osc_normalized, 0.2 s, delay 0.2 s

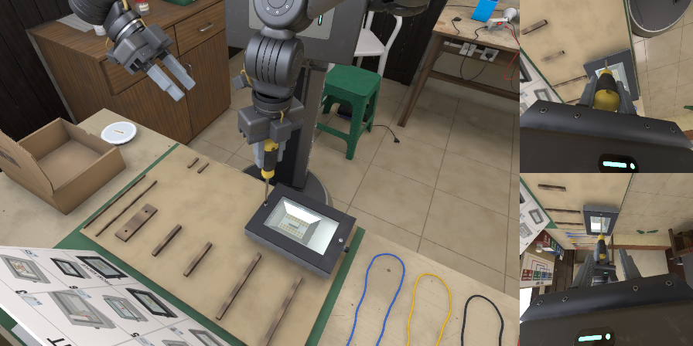R 462 -138 308, 7 72 -70, -99 -4 -14, 44. L 503 55 212, 0 0 -100, -69 72 0, 32. Base. Camera 938 155 651, -65 -18 -74, -29 96 3

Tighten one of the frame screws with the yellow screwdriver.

[0.000, 0.000, 0.000, 0.000, 0.000, 0.000, 0.21, 0.002, 0.001, 0.000, 0.000, 0.000, -0.038, 0.99, 0.000, 0.000, 0.000]
